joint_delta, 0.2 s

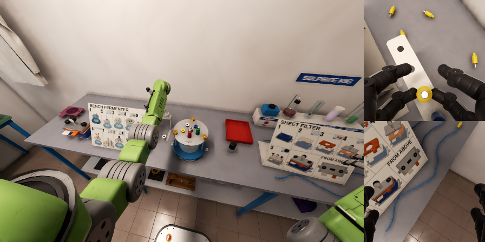R joints 49 -5 80 62 132 127 -130, 425 -612 1119, 33 -47 -82, -82 -57 0, 126, tips 18 -74 147, 18 74 147, -18 74 147, -18 -74 147. L joints 5 50 23 30 122 100 -67, 756 372 1011, 28 48 -83, 87 -49 0, 33, tips 18 25 147, 18 -25 147, -18 -16 146, -18 16 146. Torso joints 722. Base. Camera 115 16 1571, 69 15 -71, 21 -98 0

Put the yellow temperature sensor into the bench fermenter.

Rt500500500i500500500m500500500r500500500 L500517542490474559451501i500500500m500516493r500484493 B500500500
